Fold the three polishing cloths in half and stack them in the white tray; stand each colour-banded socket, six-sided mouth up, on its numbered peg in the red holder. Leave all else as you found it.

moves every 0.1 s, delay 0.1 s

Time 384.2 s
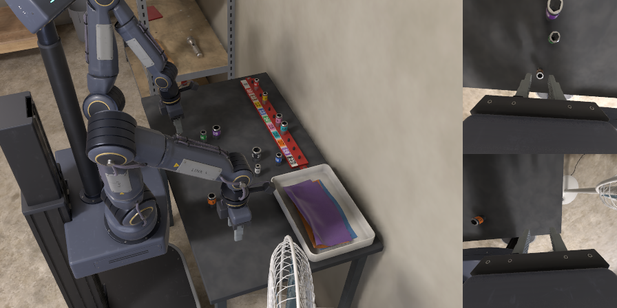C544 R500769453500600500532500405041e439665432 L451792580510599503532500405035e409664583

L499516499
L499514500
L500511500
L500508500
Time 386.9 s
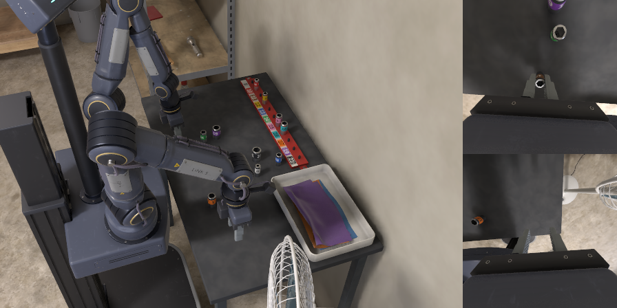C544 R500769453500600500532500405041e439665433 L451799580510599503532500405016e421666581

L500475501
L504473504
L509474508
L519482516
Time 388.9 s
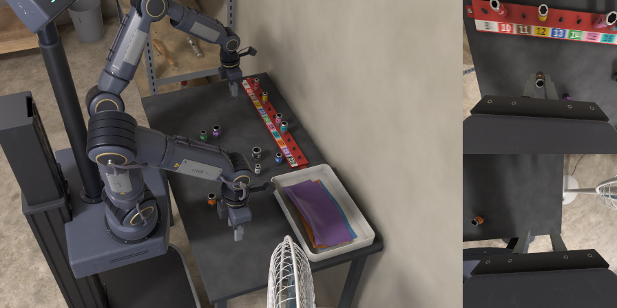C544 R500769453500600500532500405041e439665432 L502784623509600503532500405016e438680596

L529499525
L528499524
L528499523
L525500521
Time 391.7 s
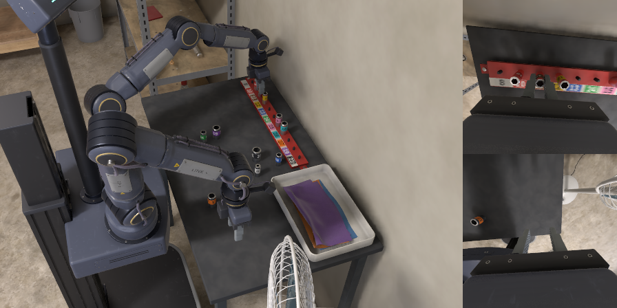C544 R500769453500600500532500405041e439665432 L527799644509599503532500405016e459710606

hold
hold
L499500500500500500514
L499500500500500500509
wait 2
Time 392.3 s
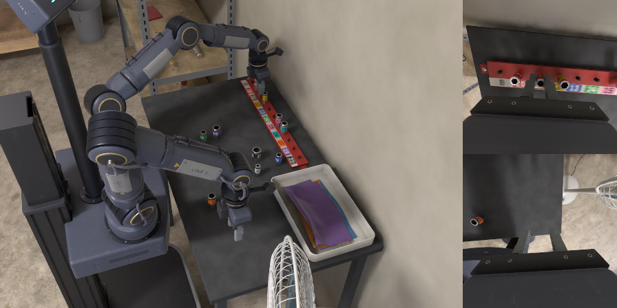C544 R500769453500600500532500405041e439665432 L527799644510599503532500405026e459710605

hold
hold
hold
hold
L499497499
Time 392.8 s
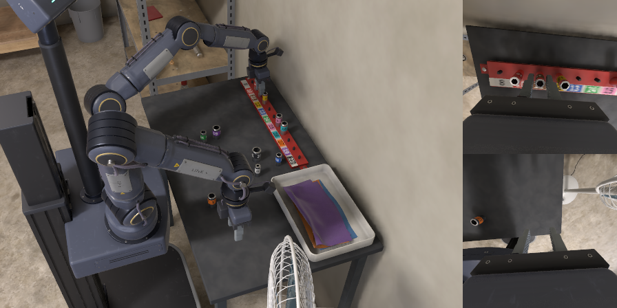C544 R500769453500600500532500405041e439665432 L527799644510599503532500405025e459710606

L499494499
L499489500
L499485500
L499480499
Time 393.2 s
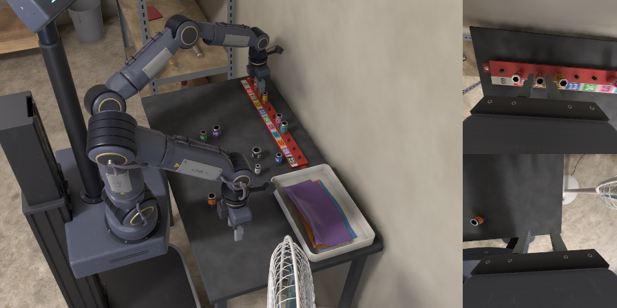C544 R500769453500600500532500405041e439665432 L527796644510599503532500405025e458709605

L498476498
L493477493500500500515
L485483484
L479490476
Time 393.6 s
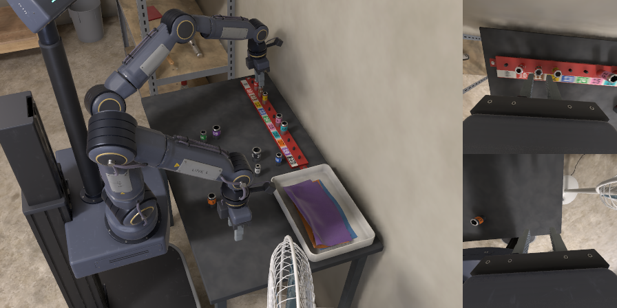C544 R500769453500600500532500405041e439665432 L525787642510599503532500405025e456703604

L476495473500500499500
L475498471500500498500
L474499471500500498500
L474499471501500498500
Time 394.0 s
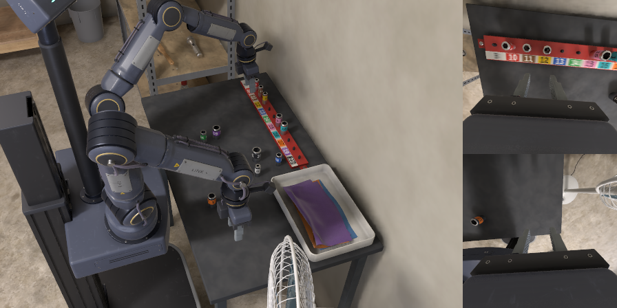C544 R500769453500600500532500405041e439665432 L515785630512599504532500405040e447689599

L475499471501500498500
L475499471500500498500
L474499471500500498500
L474499471
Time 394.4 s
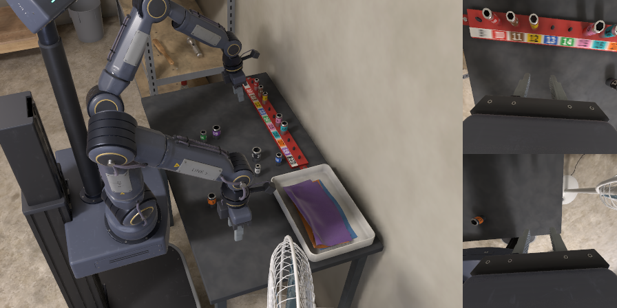C544 R500769453500600500532500405041e439665432 L504785617515599505532500405040e438679594

L475499472501500499500
L474499471501500498500
L475499471500500498500
L475499472500500498500
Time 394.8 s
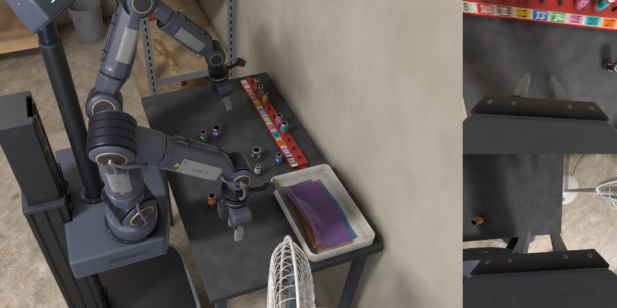C544 R500769453500600500532500405041e439665432 L493785604518598506532500405040e430672589

L475500471501500498500
L475500471501500498500
L474499471
L475501474
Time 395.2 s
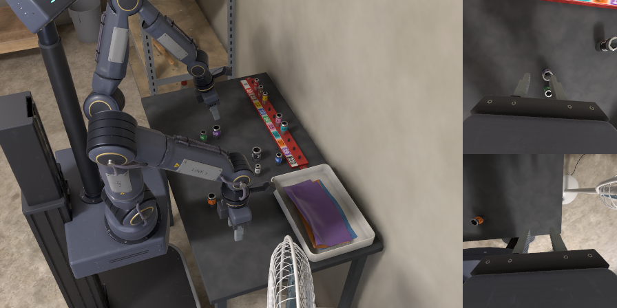C544 R500769453500600500532500405041e439665432 L482785591521597507532500405040e422667583

L478506476
L483512481
L490519489
L495522495
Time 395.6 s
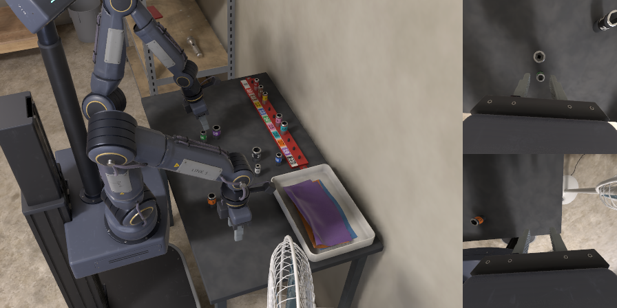C544 R500769452500600500532500405041e439665433 L474789582521597507532500405040e420665578

L498521498
L499518500
L499516500
L499512500
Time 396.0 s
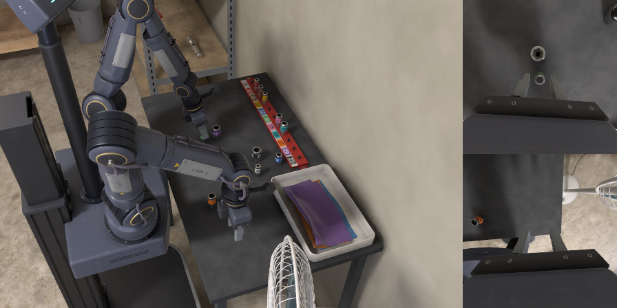C544 R500769453500600500532500405041e439665432 L474798581521598507532500405040e431668575

L499508500
L499505501
hold
L499500500
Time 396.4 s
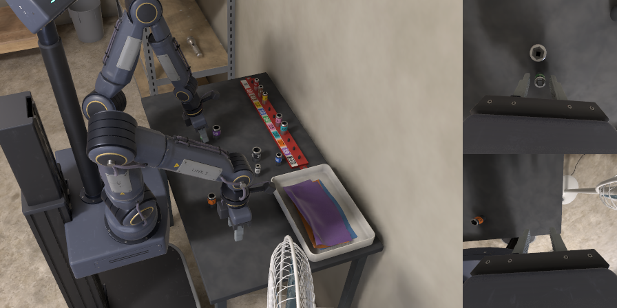C544 R500769452500600500532500405041e439665432 L473802581521598507532500405040e436670574

L499499499500500499487
hold
hold
hold
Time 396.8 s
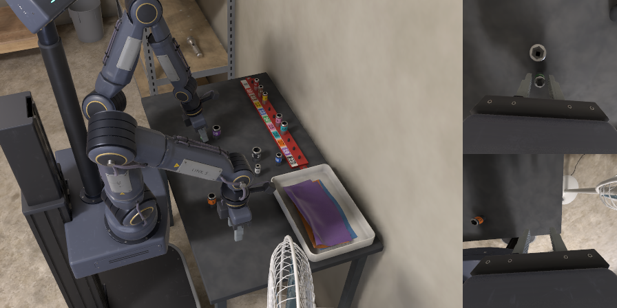C544 R500769452500600500532500405041e439665432 L473802581522597507532500405027e436670573

L499500501500500500485
hold
hold
hold
hold
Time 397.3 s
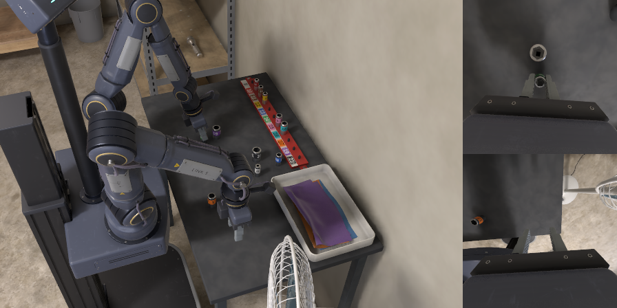C544 R500769452500600500532500405041e439665432 L473802581522597507532500405021e436670574

R499499500
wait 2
L499496500
L499491500
L499485500
L499479500
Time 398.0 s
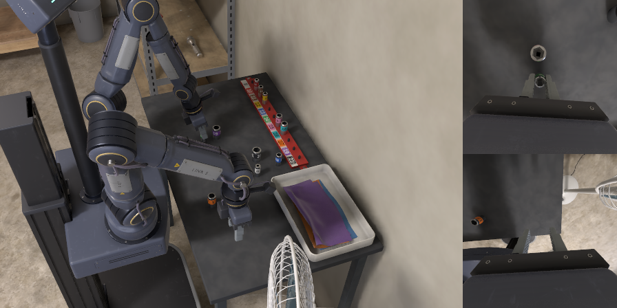C544 R500769452500600500532500405041e439665432 L473799581521597507532500405021e434669574

L500474500
L502471501
L511473505
L521479510
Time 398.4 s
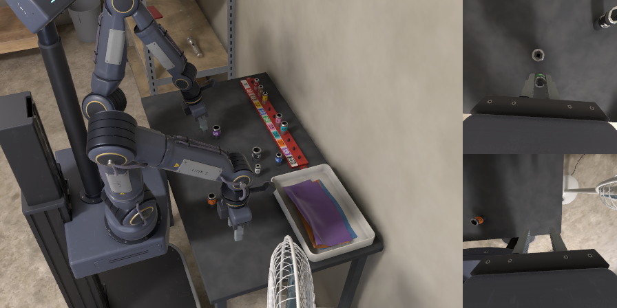C544 R500769452500600500532500405041e439665432 L474788582522597507532500405021e421665577

L530489514
L533497515
L535499516
L535499516
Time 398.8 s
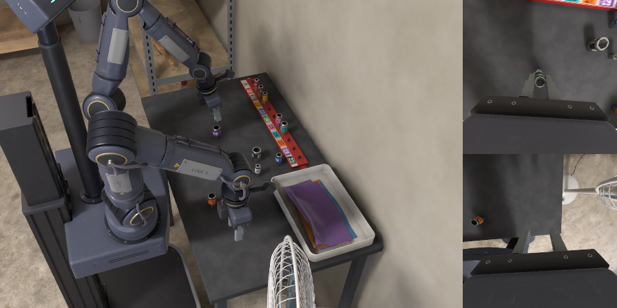C544 R500769452500600500532500405041e439665432 L488784588521598507532500405021e423667580

L534499516
L534499516
L535499516
L534500516
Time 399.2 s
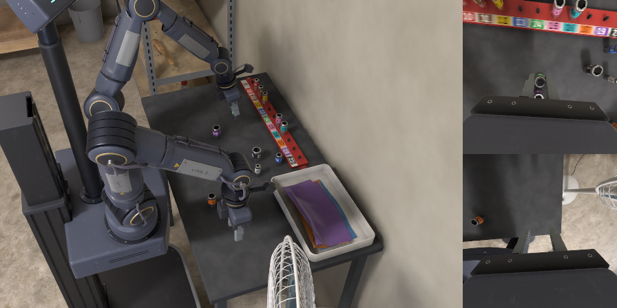C544 R500769452500600500532500405041e439665432 L503784595521598507532500405021e434672583

L535500516
L535499517
L535498516
L534499516
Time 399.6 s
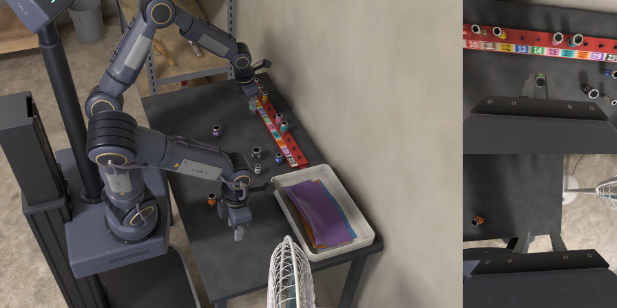C544 R500769452500600500532500405041e439665432 L519784602521598507532500405021e444679586

L533499515
L531500515
L526505513
L519511509
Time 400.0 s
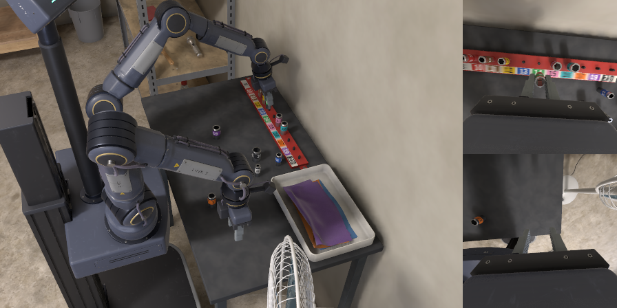C544 R500769452500600500532500405041e439665432 L534784609521598507532500405021e454688588

L511515505
L504516502
L500512500
L499508500
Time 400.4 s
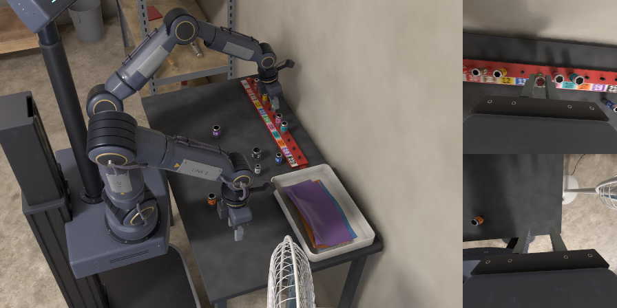C544 R500769453500600500532500405041e439665432 L538791611521597507532500405021e459695590

L499504500
hold
L499499500
hold
L499499500
L499501500
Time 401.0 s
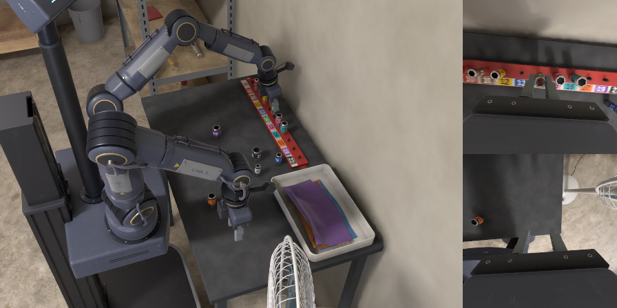C544 R500769452500600500532500405041e439665432 L538793611522597507532500405021e460696590

L499503500
L499504501
L499504501
L499505500
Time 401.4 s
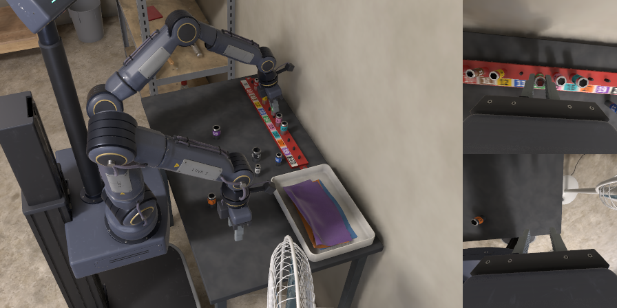C544 R500769452500600500532500405041e439665432 L538794611521597507532500405021e460697590

L499505500
L499504500
L499503500
L499502500
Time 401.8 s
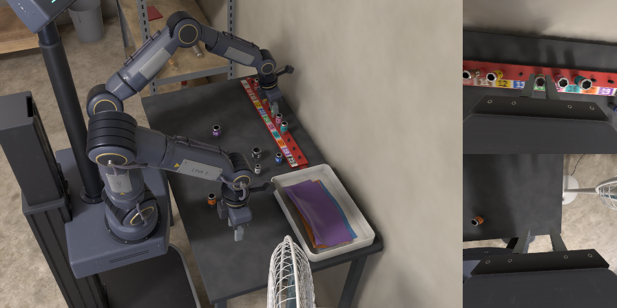C544 R500769452500600500532500405041e439665432 L538797611521597507532500405021e461698590

L499501500
L499501500
L499502500
hold
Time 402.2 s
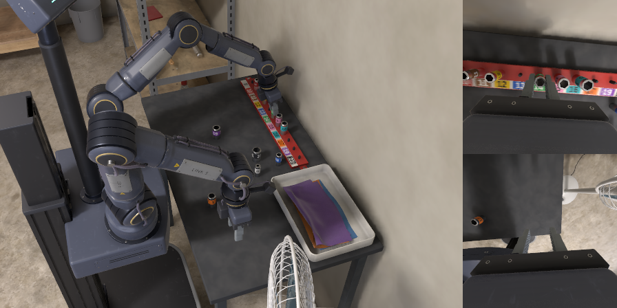C544 R500769452500600500532500405041e439665432 L538798611521597507532500405021e462699590

L499500499
hold
L499500500
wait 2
L499500500500500500515
L499500500500500500509
hold
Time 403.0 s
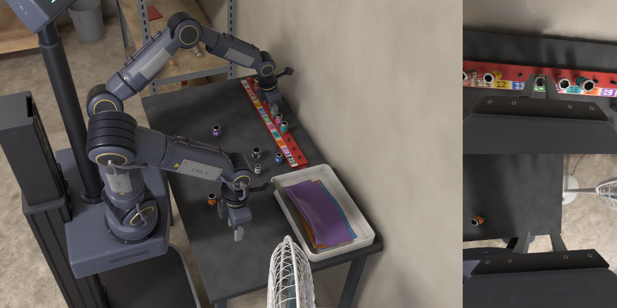C544 R500769452500600500532500405041e439665432 L538799611522597507532500405021e462699590

hold
hold
hold
L500497500
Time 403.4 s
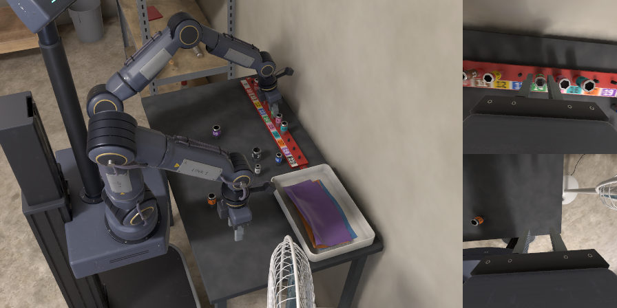C544 R500769453500600500532500405041e439665432 L538799611521597507532500405030e462699590

L500493500
L499487500
L499481500
L496476499
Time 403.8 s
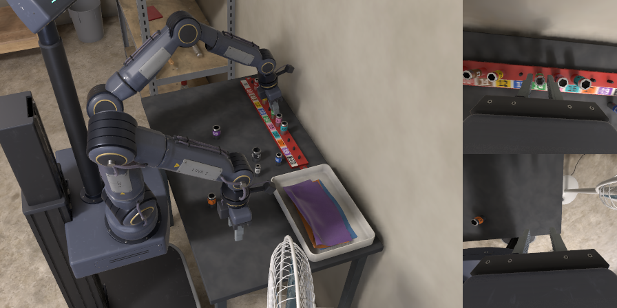C544 R500769453500600500532500405041e439665432 L538795611521597507532500405030e461698590

L491473496
L482478492500500500516
L472488488
L466496486
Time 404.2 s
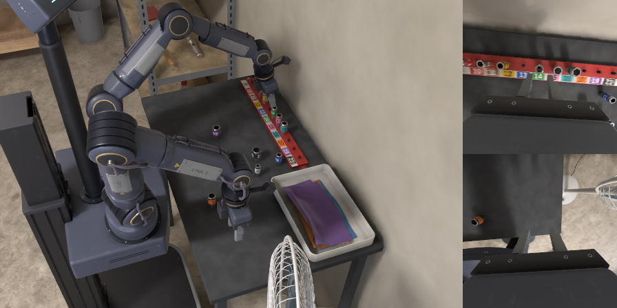C544 R500769452500600500532500405041e439665432 L533786609522597507532500405030e455690589

L464499484
L464500485
L464499485
L464499484
